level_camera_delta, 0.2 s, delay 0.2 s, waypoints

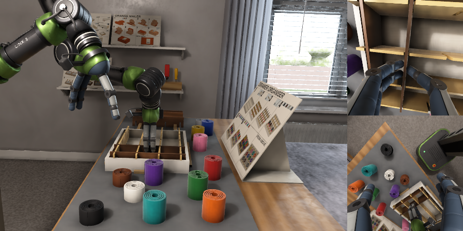R -192 172 737, 0 100 0, -82 0 57, 126, tips 0 -75 146, 12 74 147, -12 74 147. L -67 356 975, 0 100 -9, 0 9 100, 4, tips 0 11 145, 12 -10 146, -12 -10 146. Base. Camera 415, 1 24 97, 100 -4 0

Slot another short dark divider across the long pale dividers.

R499500500500500501500i500500500m500500500 L499483502500500500505t500503500i500498500m500497500 B500500500
